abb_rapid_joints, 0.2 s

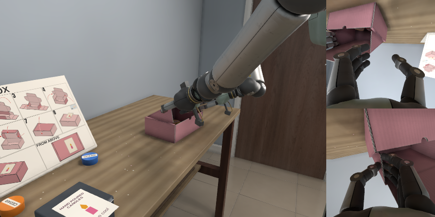R joints 63 19 -147 102 85 -66 -24, 521 -80 113, 90 15 -41, -9 98 16, 0, tips 0 -7 145, 23 9 147, 0 9 147, -23 8 146. L joints 63 69 -112 115 13 -14 -18, 537 200 168, 67 -52 -52, 57 82 -8, 53, tips 0 37 145, 23 -34 146, 0 -34 147, -23 -34 147. Torso joints 867. Base. Camera 243 956 423, 38 -87 -30, -91 -41 2
T_ROB_R: MoveAbsJ [63.4,19.4,-147.1,101.8,84.6,-65.5,-23.7], vmax, fine, tool0;
T_ROB_R: g_MoveTo 0.0;
T_ROB_R: Set_thumb [0.0,-6.7,144.7];
T_ROB_R: Set_index [23.0,8.9,146.6];
T_ROB_R: Set_middle [0.0,8.6,146.6];
T_ROB_R: Set_ring [-23.0,8.3,146.3];
T_ROB_L: MoveAbsJ [63.3,68.8,-112.0,115.0,12.6,-13.9,-18.4], vmax, fine, tool0;
T_ROB_L: g_MoveTo 52.8;
T_ROB_L: Set_thumb [0.0,36.8,144.9];
T_ROB_L: Set_index [23.0,-33.7,146.4];
T_ROB_L: Set_middle [0.0,-33.7,146.6];
T_ROB_L: Set_ring [-23.0,-33.7,146.6];
Set_torso [867.1];
Set_base [0.0,0.0,0.0];

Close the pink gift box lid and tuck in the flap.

T_ROB_R: MoveAbsJ [63.5,19.5,-147.2,101.9,84.0,-65.3,-23.1], vmax, fine, tool0;
T_ROB_R: Set_thumb [0.0,4.4,140.2];
T_ROB_R: Set_index [23.0,-1.1,142.2];
T_ROB_R: Set_middle [0.0,-2.7,141.2];
T_ROB_R: Set_ring [-23.0,-4.2,139.8];
T_ROB_L: MoveAbsJ [78.6,67.9,-111.4,117.5,-14.9,-16.2,-12.8], vmax, fine, tool0;
T_ROB_L: g_MoveTo 74.6;
T_ROB_L: Set_thumb [0.0,49.8,144.9];
T_ROB_L: Set_index [23.0,-45.7,146.4];
T_ROB_L: Set_middle [0.0,-45.7,146.6];
T_ROB_L: Set_ring [-23.0,-45.7,146.6];
Set_base [-0.2,0.0,0.0];
